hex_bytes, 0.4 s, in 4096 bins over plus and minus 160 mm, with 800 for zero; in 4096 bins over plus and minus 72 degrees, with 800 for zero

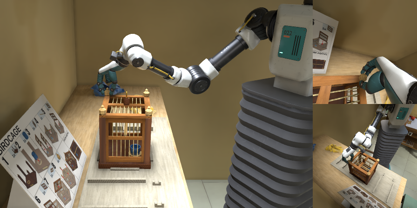R -180 378 1150, -1 100 -1, -90 0 44, 17, tips 14 30 124, 24 63 126, 6 62 125, -10 41 57, -22 41 51. Base. Camera 621, 2 34 94, 100 -5 0

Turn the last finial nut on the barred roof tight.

7FB8048037F8805CB3F9B80180E7FC7FE81680680080C8067FC81D7EF800800800800800800
